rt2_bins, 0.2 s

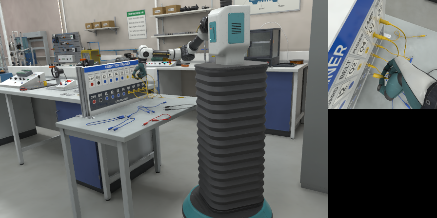R 436 -604 984, 68 8 -73, -60 -51 -61, 1, tips 17 35 106, 19 56 108, 7 45 62, -10 43 56, -22 42 51. Base. Camera 715 1433 1256, -23 -94 -25, -97 25 -6

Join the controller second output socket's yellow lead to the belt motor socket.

0 128 123 128 132 130 119 255 128 128 128 128 128 128 128 128 128 128 128 128 128 128 128 128 128 128
